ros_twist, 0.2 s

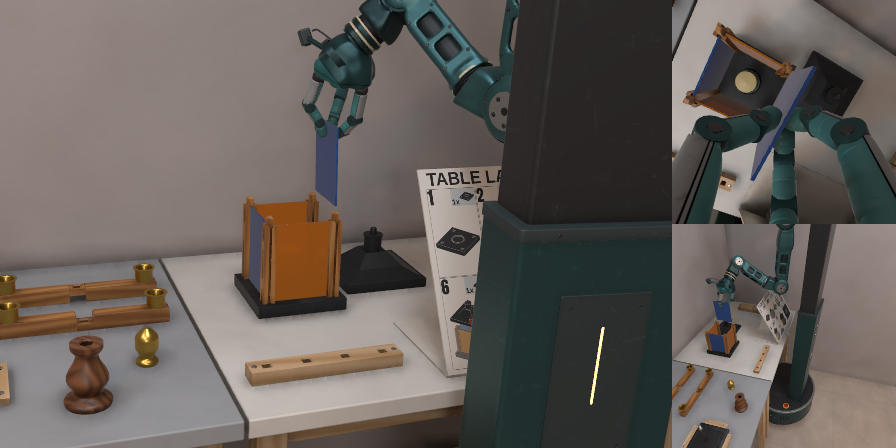R 357 206 1049, 33 10 -94, 13 -99 -6, 1, tips 0 -11 153, 7 4 152, -7 4 152. Base. Camera -1012 539 1350, 92 -24 -31, -23 -97 5

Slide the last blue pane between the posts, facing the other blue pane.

twist: {linear: {x: 0.000, y: 0.000, z: -0.010}, angular: {x: 0.09, y: -0.02, z: 0.05}}
gripper: {position: 0.000}
thumb: {thumb_x: 0.000, thumb_y: 0.006, thumb_z: -0.006}
index: {index_x: 0.000, index_y: 0.000, index_z: 0.000}
middle: {middle_x: 0.000, middle_y: 0.000, middle_z: 0.000}
cmd_vel: {linear: {x: 0.000, y: 0.000}, angular: {z: 0.00}}
